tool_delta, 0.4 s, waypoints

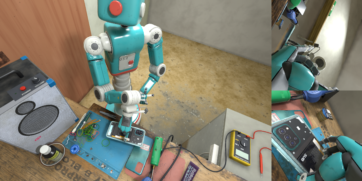R 4 592 201, -1 100 -6, -21 -6 -98, 41, tips 11 -1 81, 10 70 78, 4 30 42, -7 28 37, -15 27 34. L 92 575 385, 9 -100 -1, 5 0 100, 50, tips 10 8 79, 15 -81 77, 4 -25 69, -7 -26 70, -16 -51 72. Camera 651, 6 81 58, 100 -7 0

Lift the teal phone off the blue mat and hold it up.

R545471478499504458485t498519498i501476500m500500500r500500500l501499500 L536497488495500544499t500500500i500500500m500500500r500501499l500500500
